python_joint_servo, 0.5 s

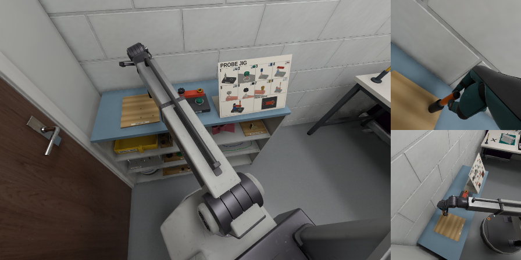R joints -2 101 206 -14 -67 23, 832 3 148, 0 1 -100, 94 -34 -1, 0, tips 15 34 122, 16 60 122, 6 33 81, -8 30 73, -17 31 65. Torso joints 519. Camera 18 135 690, 51 -29 -81, -49 -87 0
arm.servo_j([-0.036, 1.761, 0.206, -0.237, -1.166, 0.409])
arm.gripper.move(0.000)
arm.move_thumb(0.015, 0.034, 0.122)
arm.move_index(0.016, 0.060, 0.122)
arm.move_middle(0.006, 0.033, 0.081)
arm.move_ring(-0.008, 0.030, 0.073)
arm.move_little(-0.017, 0.031, 0.065)
torso.move(0.519)

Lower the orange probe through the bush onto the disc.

arm.servo_j([-0.036, 1.819, 0.215, -0.231, -1.222, 0.395])
arm.move_thumb(0.017, 0.051, 0.116)
arm.move_index(0.018, 0.047, 0.118)
arm.move_middle(0.007, 0.032, 0.073)
arm.move_ring(-0.008, 0.028, 0.066)
arm.move_little(-0.016, 0.030, 0.058)
